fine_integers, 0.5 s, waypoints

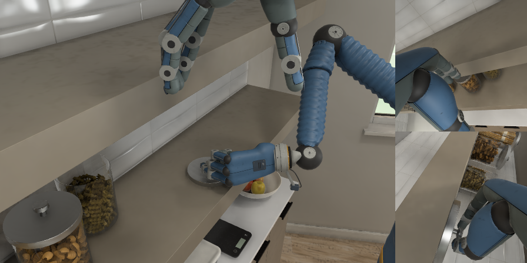R 745 -204 43, 78 -57 -26, 60 79 8, 10, tips 26 50 198, 29 99 199, 11 71 101, -19 68 90. L 663 204 511, 0 0 -100, -100 0 0, 154, tips 26 17 196, 37 -167 198, 7 -168 200, -22 -169 194. Camera 644 711 699, 14 -86 -50, -99 -16 0
74495,-20433,4304,6420,17307,-3801,986,2640,4953,19778,2899,9931,19945,1125,7125,10146,-1874,6797,9035,66318,20438,51067,22212,-22203,-32,15360,2643,1732,19638,3710,-16706,19850,704,-16767,19956,-2207,-16854,19367

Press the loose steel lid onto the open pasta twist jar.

74722,-20188,6970,6411,17310,-3805,0,2737,6657,19278,3165,8248,19383,1122,7137,10133,-1873,6909,8982,66318,20425,51072,22221,-22204,-17,15360,2643,1732,19638,3710,-16706,19850,704,-16767,19956,-2207,-16854,19367
